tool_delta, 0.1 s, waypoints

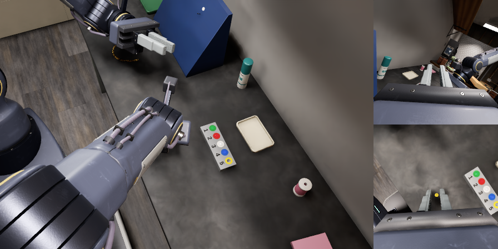R -23 687 382, 4 91 41, 99 0 -11, 19. L -27 549 521, 74 -18 -64, -65 -42 -64, 18. Camera 721, 3 86 51, 100 -4 0

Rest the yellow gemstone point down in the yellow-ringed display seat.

R495501510500500500500 L500500500500500500501
